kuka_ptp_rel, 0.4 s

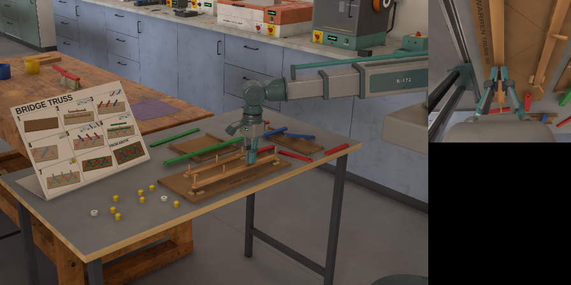R joints -52 84 93 97 0 -83 -37, 445 512 61, 0 0 -100, 100 0 0, 5. Torso joints 671. Base. Camera -704 1674 790, 70 -61 -38, -65 -76 1

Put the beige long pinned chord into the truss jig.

PTP_REL {A1 -0.01, A2 -0.07, A3 0.1, A4 0.1, A5 0.00, A6 0.07, A7 0.01}
GRIP(0.0)
